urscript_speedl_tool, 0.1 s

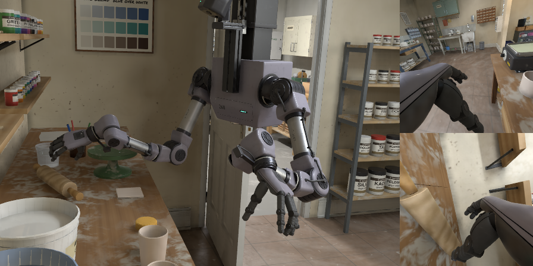R -514 476 1557, -54 75 39, -74 -20 -64, 83, tips 15 -2 124, 25 96 126, 5 96 125, -15 96 122, -38 94 107. L 176 428 926, -28 89 -36, -67 9 74, 96, tips 15 12 123, 26 -105 124, 5 -106 125, -16 -106 122, -40 -102 103. Base. Camera 605, 1 22 98, 100 -4 0

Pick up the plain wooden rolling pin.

speedl(in_tool([0.073, 0.026, 0.160, 0.00, 0.00, 0.00]), a=5) # right
rq_move(34) # right
set_thumb([0.000, 0.000, 0.000]) # right
set_index([0.000, 0.000, 0.000]) # right
set_middle([0.000, 0.000, 0.000]) # right
set_ring([0.000, 0.000, 0.000]) # right
set_little([0.000, 0.000, 0.000]) # right
speedl(in_tool([0.000, 0.000, 0.000, 0.00, 0.00, 0.00]), a=5) # left
rq_move(0) # left
set_thumb([0.000, 0.000, 0.000]) # left
set_index([0.000, 0.000, 0.000]) # left
set_middle([0.000, 0.000, 0.000]) # left
set_ring([0.000, 0.000, 0.000]) # left
set_little([0.000, 0.000, 0.000]) # left
set_base([0.000, 0.000, 0.00])
